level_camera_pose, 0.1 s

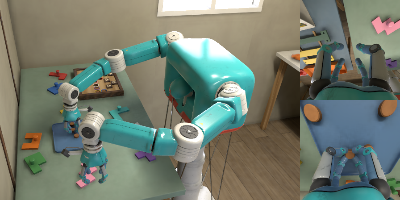R -313 974 1183, 1 100 0, -48 1 -88, 18, tips 0 -15 122, 16 0 122, 0 16 122, -16 0 122. L -141 816 749, 0 100 -1, -78 1 63, 45, tips 0 29 123, 29 0 123, 0 -29 123, -29 0 123. Base. Camera 993, 3 55 83, 100 -6 0
R422743546501600500452501412018t500500500i500500500m500500500r500500500 L465704437500600499422501563045t500500500i500500500m500500500r500500500 B500500500

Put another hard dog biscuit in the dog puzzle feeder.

R422737547501600500452501412003t500512494i481500489m500481490r519500490 L465704437500600499422501563044t500499500i499500500
